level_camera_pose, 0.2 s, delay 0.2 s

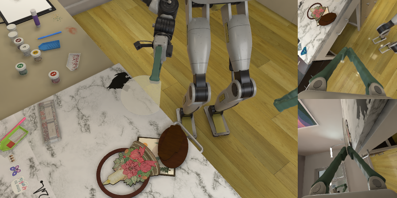R 18 751 667, -16 12 -98, 2 99 12, 0. L 380 678 501, -61 79 3, 47 33 82, 0. Camera 801, 0 79 61, 100 0 0
R504688417484512402502599512000 L595670375439579503547533582000

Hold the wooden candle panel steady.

R504687417484511402502599511000 L595670375439579502546533582000
